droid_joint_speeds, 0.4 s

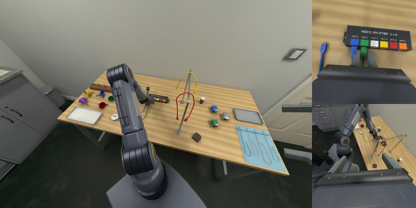R joints -24 3 -4 83 35 93 91, 329 -44 522, -18 79 -59, 94 32 14, 110. L joints 59 38 8 101 7 -12 147, 426 603 20, 51 36 -78, 58 -82 0, 22. Torso joints 548. Camera 23 61 740, 43 50 -75, 76 -65 0

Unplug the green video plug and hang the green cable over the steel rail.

[0.00, 0.00, 0.00, 0.00, 0.00, 0.00, 0.00, 0.00, 0.00, 0.01, 0.00, -0.01, 0.00, 0.00, 0.00, 1.00, 0.000]
